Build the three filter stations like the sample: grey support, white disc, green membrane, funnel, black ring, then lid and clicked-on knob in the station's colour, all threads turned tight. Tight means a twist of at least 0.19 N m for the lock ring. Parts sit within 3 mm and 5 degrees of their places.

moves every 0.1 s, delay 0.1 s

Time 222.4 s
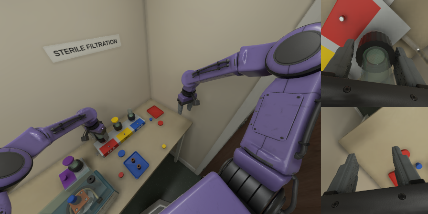C544 R537620363500600500409500458056e569519301 L404658340500600500400499510064e409567264

L500500500500424500500
L500500500500424500500
L500500500500431500485
L500500500500468500500
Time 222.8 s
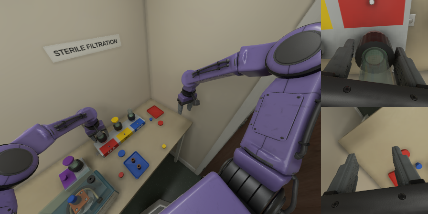C544 R537620363500600500409500458056e569519301 L404659340500600500424500434064e414565266

L500499500500513500500e496501498
L500499500500549500500
L500500500500568500500
L500500500500574499500
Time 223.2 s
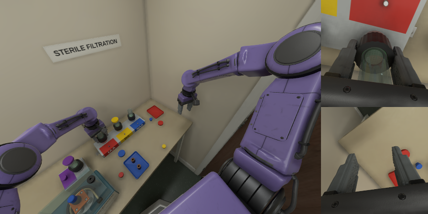C544 R537620363500600500409500458056e569519301 L404659340499600500433499426055e414565266

L500500500500576499500
L500499500500577499500e486509495
L500499500500577499500
L500500500500498500500
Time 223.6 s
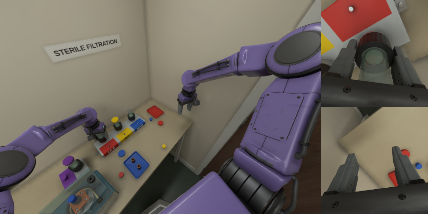C544 R537620363500600500409500458056e569519301 L404659340500600500400500495056e410567265

hold
hold
hold
hold
